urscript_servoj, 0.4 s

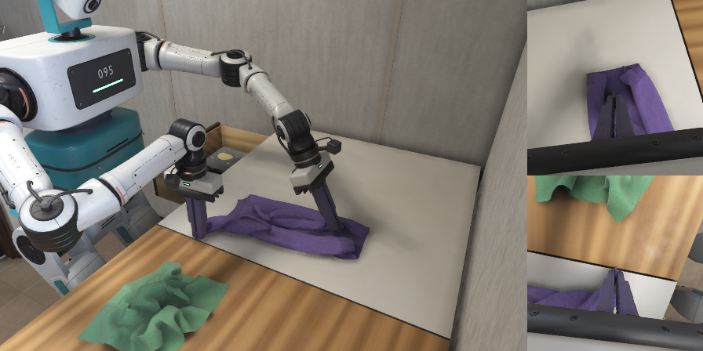R joints 63 24 -73 106 -112 101 169, 406 -68 814, 1 0 -100, -100 6 -1, 5. L joints 87 7 -102 50 -102 57 42, 704 63 832, 44 -6 -89, -12 -99 0, 4. Torso joints 320. Base. Camera 841 -700 1417, -33 79 -51, 92 38 -1
servoj([1.1077, 0.4214, -1.2695, 1.8435, -1.9598, 1.7637, 2.9447]) # right
rq_move(245) # right
servoj([1.5141, 0.1287, -1.7863, 0.8743, -1.7819, 1.0005, 0.7370]) # left
rq_move(247) # left
set_torso([0.320])
set_base([0.000, 0.000, 0.0000])

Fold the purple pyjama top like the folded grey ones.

servoj([1.1069, 0.4210, -1.2706, 1.8411, -1.9600, 1.7628, 2.9432]) # right
rq_move(247) # right
servoj([1.5088, 0.1248, -1.7907, 0.8673, -1.7997, 0.9762, 0.7499]) # left
rq_move(248) # left
